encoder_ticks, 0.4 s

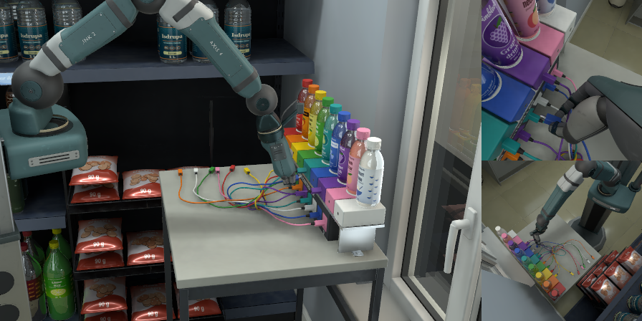R joints 27 45 95 23 94, 616 -242 120, 51 41 -75, -25 -76 -59, 0, tips 16 36 124, 16 59 125, 6 45 62. Torso joints 733. Base. Camera -174 -1384 752, 45 80 -39, 87 -48 1
2351,2561,3133,2307,3120,0,16,36,124,16,59,125,6,45,62,733,0,0,2048

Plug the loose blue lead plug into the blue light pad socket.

2348,2599,3070,2329,3123,0,17,52,118,19,42,118,6,45,63,733,0,0,2048
